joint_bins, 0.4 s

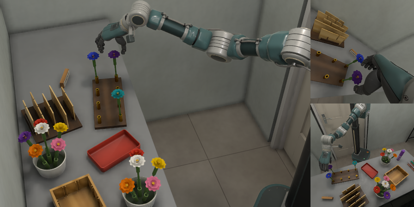R joints -32 52 86 68 31 -72 -4, 78 -850 177, -14 -11 -98, 36 -93 5, 67, tips 15 6 124, 21 88 125, 4 88 125, -13 89 122, -27 90 109. Torso joints 724. Base. Camera 1273 -33 1318, -63 -33 -71, -46 89 0

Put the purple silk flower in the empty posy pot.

134 118 116 123 125 144 127 87 128 139 128 128 115 128 128 115 128 128 114 128 128 113 128 128 128 128 128
